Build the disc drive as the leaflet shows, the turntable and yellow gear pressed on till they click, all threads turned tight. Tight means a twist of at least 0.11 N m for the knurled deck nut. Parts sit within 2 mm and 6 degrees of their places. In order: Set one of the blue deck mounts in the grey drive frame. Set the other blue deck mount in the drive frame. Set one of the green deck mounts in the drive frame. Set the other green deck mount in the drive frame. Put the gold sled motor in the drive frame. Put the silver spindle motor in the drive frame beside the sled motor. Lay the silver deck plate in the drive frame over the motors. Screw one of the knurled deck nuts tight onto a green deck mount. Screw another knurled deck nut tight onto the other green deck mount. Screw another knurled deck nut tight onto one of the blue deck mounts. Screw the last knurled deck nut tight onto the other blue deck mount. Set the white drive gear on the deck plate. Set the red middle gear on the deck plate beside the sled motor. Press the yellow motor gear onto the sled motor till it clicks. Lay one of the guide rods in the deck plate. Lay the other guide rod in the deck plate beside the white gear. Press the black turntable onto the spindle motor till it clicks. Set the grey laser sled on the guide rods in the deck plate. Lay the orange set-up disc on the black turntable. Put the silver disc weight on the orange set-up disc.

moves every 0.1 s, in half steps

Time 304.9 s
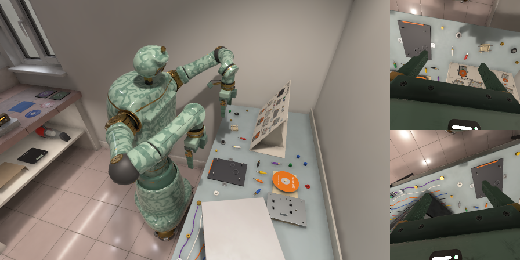C539 R498661397500600500539500592110e445618348 L536655473499600501539500592110e536607545

hold
L498500501 B501499503
B503498511
B506496522
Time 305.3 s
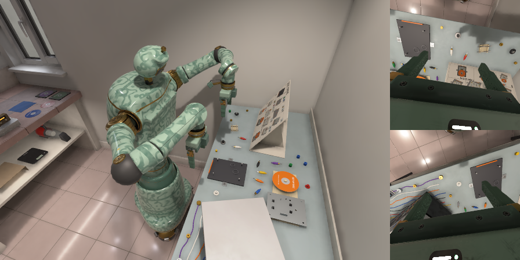C539 R500661398500600500537500593110e448618348 L536655474499600501537500593110e535607545

B509494533
B511492543
R498498501 L500498500 B514490552
B516489560
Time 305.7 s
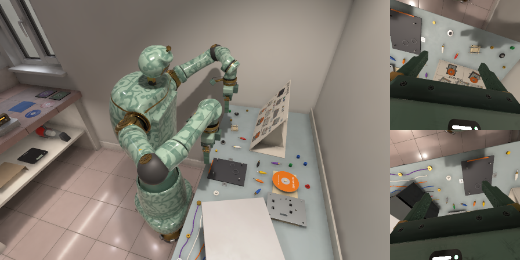C539 R514660404500600500524500597110e467618347 L540654484499600500524500597110e530607554

B519488567
B520487573
B521487578
B522486580
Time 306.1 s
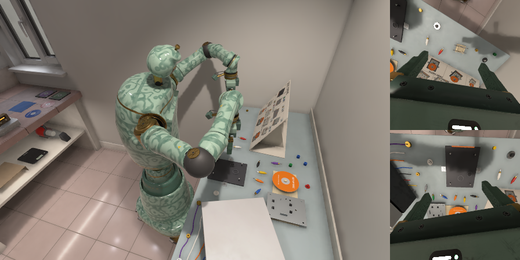C539 R535661418500600500502500600110e500618352 L543654502499600500502500600110e519607568

B523486581
B522486581
B521486579
B520487575
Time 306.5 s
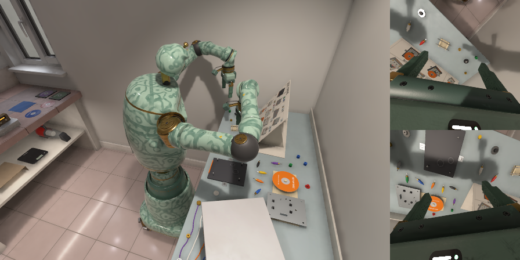C539 R554661438500600500479500598110e536618366 L542655522499600500479500598110e503607580

B519488569
B518489563
B515490556
B512491547
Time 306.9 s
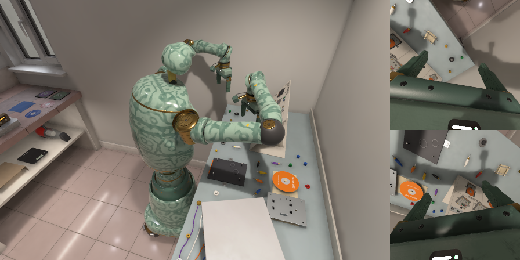C539 R565661456500600500461500592110e561618383 L538655536499600500461500592110e488607586

B510493536
B507495526
B504497515
hold
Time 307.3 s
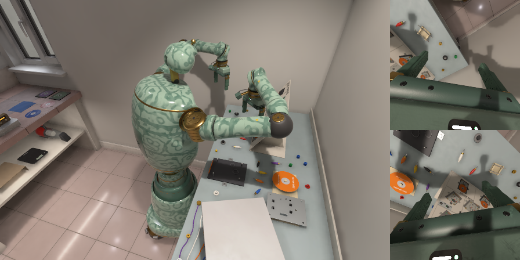C539 R568661463500600500455500589110e571618391 L536655541499600500455500589110e481607588

hold
hold
hold
hold
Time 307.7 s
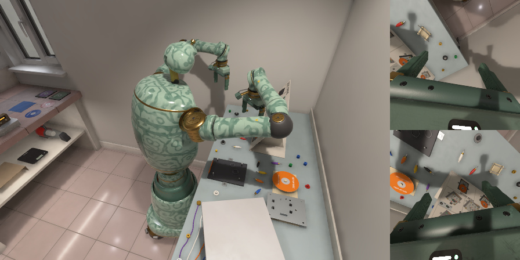C539 R568661463500600500455500589110e571618391 L536655541499600500455500590110e481607588

R501468498500500500460
R506438496500502500460
R524422488500508500460
R546424476500518500460
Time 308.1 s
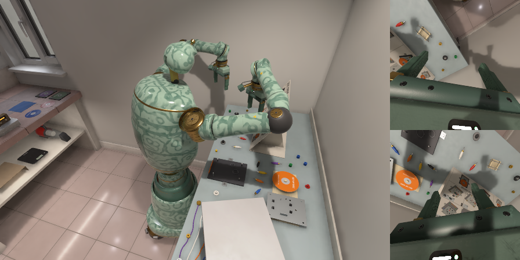C539 R571650462500600500458500591068e570612391 L536654541499600500455500590110e482607588

R570448464500532500464
R585476456500544500500
R593492453500548500500
R598498453499550497500
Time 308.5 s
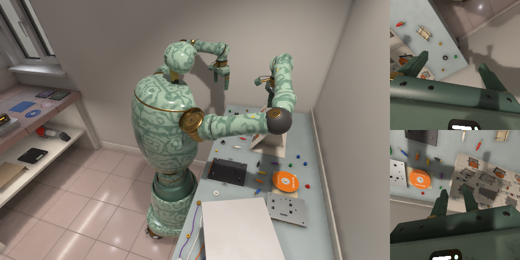C539 R590643452500600500489500599032e567609387 L536655541499600500455500590110e482607588

R598500453499550497500
R596500452498548499500
R596500452498548499500
R598502453499550497500
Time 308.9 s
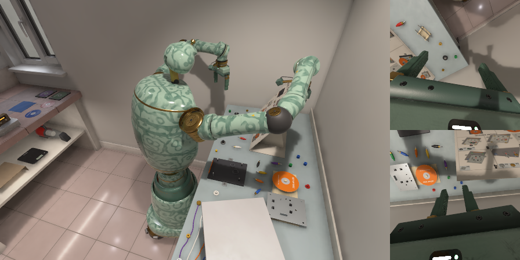C539 R611643442499600500525500597032e567609387 L536654541499600500455500590110e481607588

R598502453499550497500
R598504453499548497500
R592518455499548497500
R583540459499548497500
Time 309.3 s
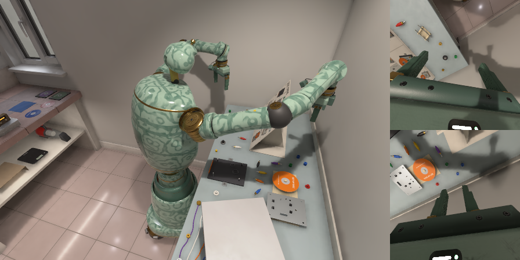C539 R630645432500600500557500582032e570609395 L536654541499600500455500590110e481607588

R562568471498546499500
R538592483498538499500
R517606493499522497500
R504608497499508497500
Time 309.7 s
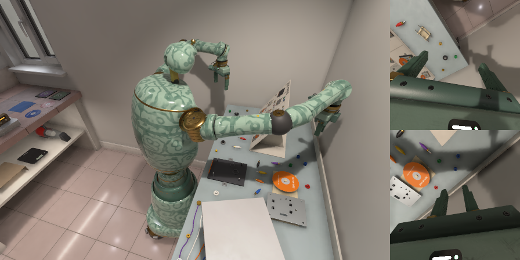C539 R638662429500600500574501567032e573619397 L536655541499600500455500590110e481607588

R498608499
R497606501e505562485
R500606500e503562490
R500606500
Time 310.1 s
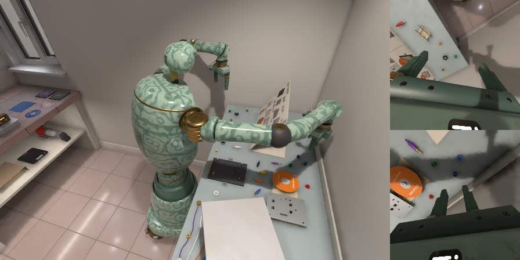C539 R638688429500600499574500567032e574631393 L536654541499600500455500590110e481607588

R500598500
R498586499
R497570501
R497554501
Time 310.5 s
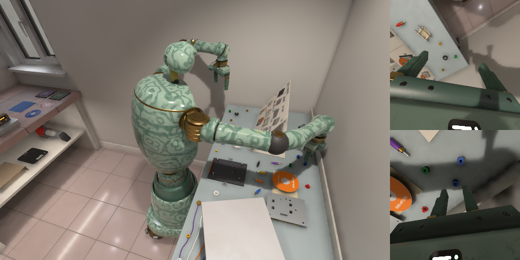C539 R637705429500600499574500567032e574641394 L536654541499600500455500590110e481607588

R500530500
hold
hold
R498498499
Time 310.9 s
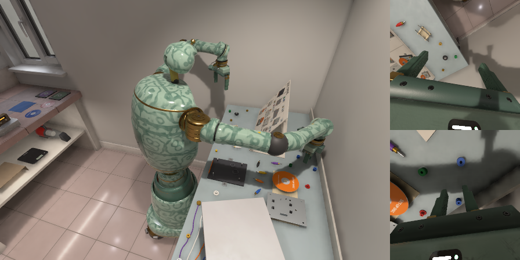C539 R637708429500600500574500567032e574643394 L536654541499600500455500590110e481607588

hold
R500492500500506500500 L495498504
R500468500500530500500 L477488522
R498442499500554500500 L458482544
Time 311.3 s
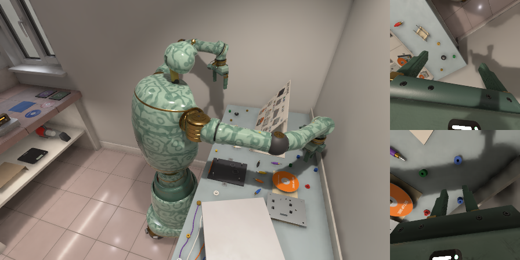C539 R638704429500600500583500556032e574642394 L533653544499600500456500590110e479606589

R496426500500566500500 L439484563
R497426501500568500500 L428492575
R499434502499562502500 L425502581
R500444500499552502500 L426514579
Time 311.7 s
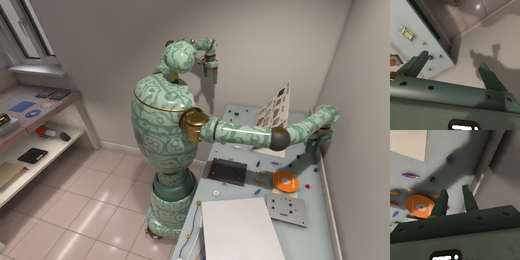C539 R637689429500600499599500512032e574635393 L519652560500600499456501590110e461609597

R498468499500530500500 L431536573502500501500
R498490499 L440560564
L456582547
L469594534
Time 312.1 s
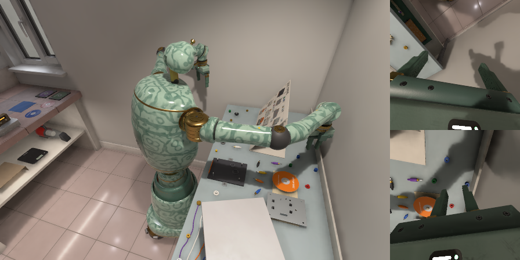C539 R637687429500600500600500503032e574634393 L508666572500600500456500590110e444621602

L481596520
L488588510
L494572504
L497554501501500498500
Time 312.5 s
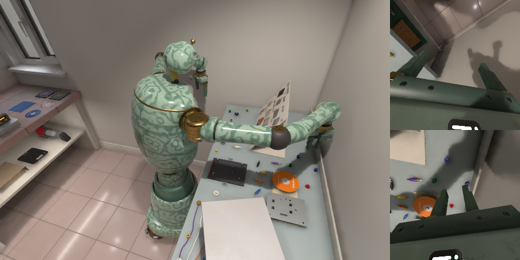C539 R637687429500600500600500503032e574634393 L506684574499600500456500590110e439629602

L500528500
hold
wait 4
L498498499
hold
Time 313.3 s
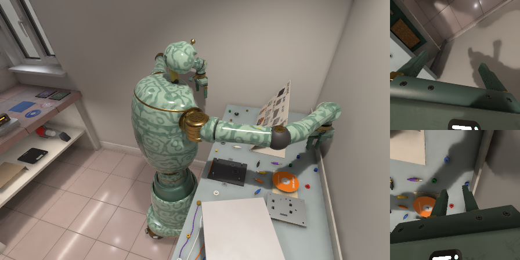C539 R637687429500600500600500503032e574634393 L506686574500600500456500590110e439631603

hold
B500500502
B499500512
B498499530
B498498546
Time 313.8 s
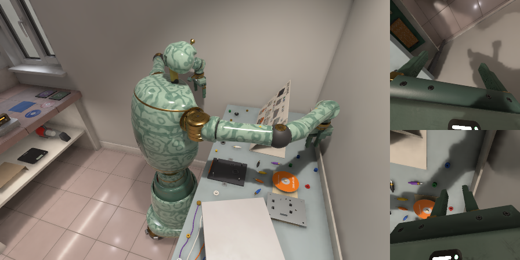C539 R638687436500600500600500507032e576634398 L501686575500600500452500588110e433631602

B497497555
B497498554
L498498499 B497498544
B499499527
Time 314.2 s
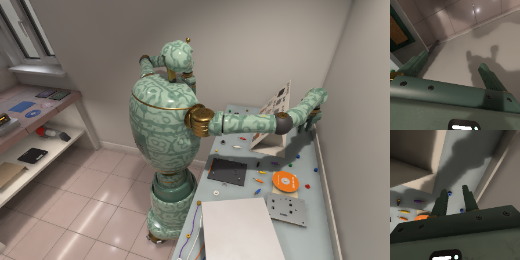C539 R639687460500600500598500521032e584634416 L484686580500600500441500580110e412631596

hold
hold
hold
hold
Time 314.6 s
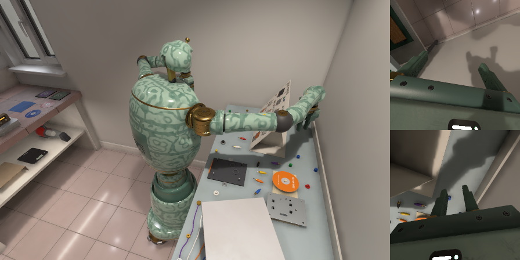C539 R639687466500600499597500524032e585634418 L481686580500600500438500579110e409631595

hold
hold
hold
R501470483494486498500
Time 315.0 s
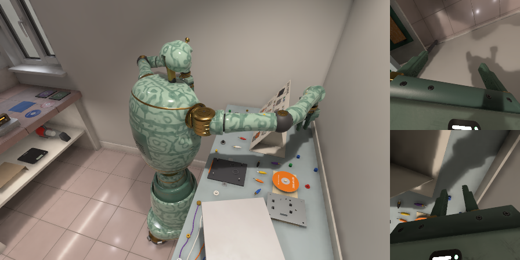C539 R639687465500600499597500525032e585634418 L481686580500600500438500579110e409631595

R502444463490472497500
R504444431487462494500
R508460404483456492500
R512480386482454491500
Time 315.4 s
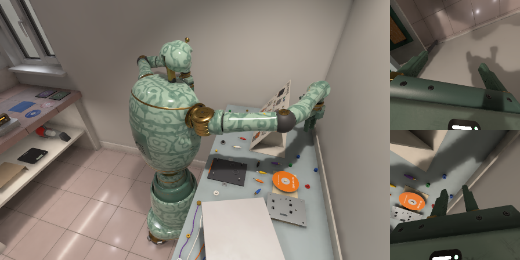C539 R641676449507599489585499552032e583627409 L481686580500600500438500579110e409631595

R513496385483454489500
R514518388484454487500
R513540398484454487500
R511568416486454486500
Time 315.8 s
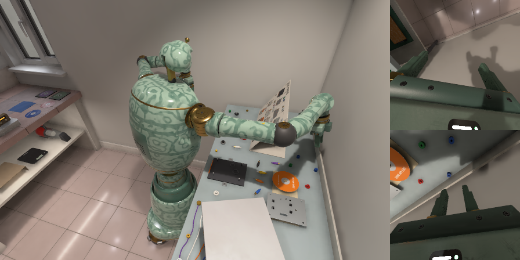C539 R644682427521596483563500578032e577629392 L480686580500600500438500579110e409631595

R509586438489454486500
R509592461490458484500
R508590478493462484500
R505576491496468486500
